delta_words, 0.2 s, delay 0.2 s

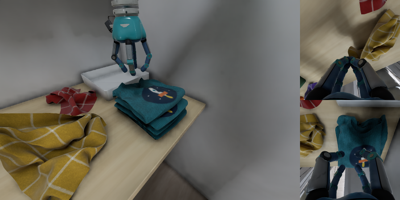R -50 115 324, 4 100 2, 100 -4 4, 40, tips 0 -27 123, 27 0 123, 0 26 123, -27 0 123. L -358 133 124, 0 100 1, 53 -1 85, 0, tips 0 5 125, 4 0 124, 0 -4 121, -9 0 124. Base. Head -28 36. Camera 1102, 0 59 81, 100 0 0

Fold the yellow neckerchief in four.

R left 10 near 13 tipleft 1 open 1t500500500i500500500m500501500r500500500 L left 47 up 18 near 41 ccw 4t500468473i462500461m500532471r539500463 B500500500
